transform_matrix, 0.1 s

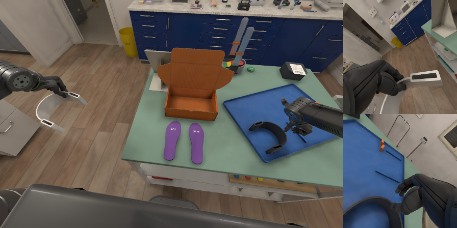R 518 -509 98, 0 0 -100, 10 -100 0, 24, tips 13 21 105, 20 57 106, 5 58 105, -9 34 55, -18 33 50. L 464 514 252, 0 0 -100, -95 -31 0, 0, tips 13 -33 104, 20 -42 106, 5 -43 105, -8 -36 47, -19 -35 42. Base. Head 8 54. Camera 126 11 671, 58 8 -81, 14 -99 0
right matrix: 0.995 0.095 0.001 0.518 0.095 -0.995 0.004 -0.509 0.001 -0.004 -1.000 0.098; gripper: 0.024; thumb: 0.013 0.021 0.105; index: 0.020 0.057 0.106; middle: 0.005 0.058 0.105; ring: -0.009 0.034 0.055; little: -0.018 0.033 0.050
left matrix: 0.311 -0.950 0.002 0.464 -0.950 -0.311 0.002 0.514 -0.001 -0.003 -1.000 0.252; gripper: 0.000; thumb: 0.013 -0.033 0.104; index: 0.020 -0.042 0.106; middle: 0.005 -0.043 0.105; ring: -0.008 -0.036 0.047; little: -0.019 -0.035 0.042
base: 0.000 0.000 0.000
head: 0.138 0.943

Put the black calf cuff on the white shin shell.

right matrix: 0.995 0.096 0.000 0.518 0.096 -0.995 0.004 -0.509 0.001 -0.004 -1.000 0.093; thumb: 0.012 0.021 0.105; index: 0.020 0.056 0.105
left matrix: 0.311 -0.950 0.000 0.464 -0.950 -0.311 0.003 0.515 -0.003 -0.001 -1.000 0.252; thumb: 0.020 -0.068 0.083; index: 0.014 -0.023 0.095; middle: 0.004 -0.029 0.097; little: -0.018 -0.034 0.043
